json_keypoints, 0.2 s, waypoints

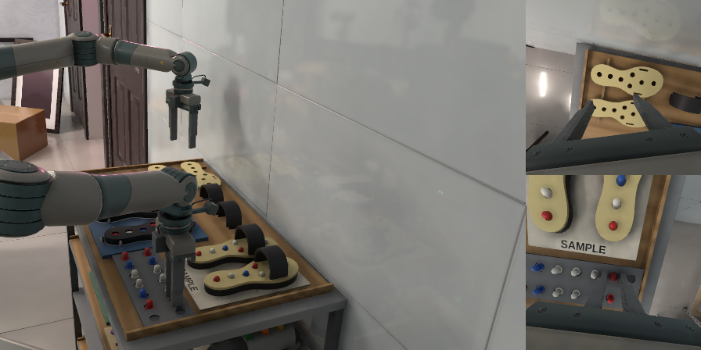R 489 -515 32, 0 0 -100, -1 -100 0, 28. L 746 179 135, 0 0 -100, 32 -95 0, 90. Base. Camera 173 -1457 726, 44 81 -38, 89 -45 7
{"right": {"points": [489.0, -515.5, 151.5, 489.1, -491.0, 31.6, 488.5, -538.8, 31.4]}, "left": {"points": [745.6, 179.5, 255.1, 763.5, 127.4, 135.2, 728.3, 231.5, 135.1]}, "base": [0.0, 0.0, 0.000]}

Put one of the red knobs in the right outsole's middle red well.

{"right": {"points": [489.0, -514.9, 157.5, 488.8, -504.9, 37.5, 488.8, -524.9, 37.5]}, "left": {"points": [745.2, 179.9, 255.5, 763.0, 127.7, 135.6, 728.2, 231.9, 135.4]}, "base": [0.1, -0.3, 0.000]}
